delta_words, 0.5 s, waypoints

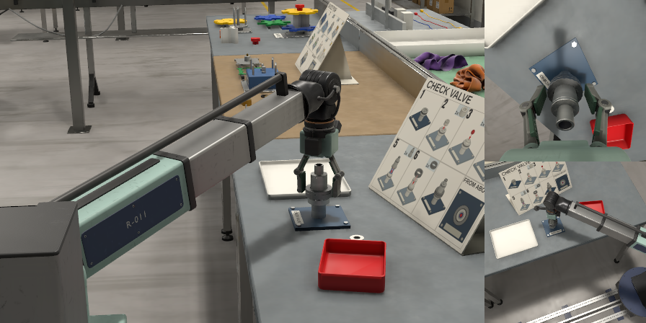R 154 601 1660, 0 100 0, 91 0 -43, 68. Base. Camera 673, -1 31 95, 100 2 0

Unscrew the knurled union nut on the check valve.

R right 0 close 20 B500500500
